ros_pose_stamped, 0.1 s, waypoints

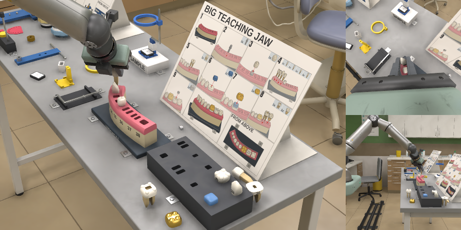R 659 192 122, 43 43 -80, 70 -71 -1, 16. Camera 112 -910 809, 46 69 -56, 83 -55 0
pose: {position: {x: 0.6593, y: 0.1923, z: 0.1223}, orientation: {x: -0.878, y: -0.357, z: -0.294, w: 0.125}}
gripper: {position: 0.0164}

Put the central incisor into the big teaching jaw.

pose: {position: {x: 0.6587, y: 0.1923, z: 0.1017}, orientation: {x: -0.872, y: -0.371, z: -0.292, w: 0.128}}
gripper: {position: 0.0078}
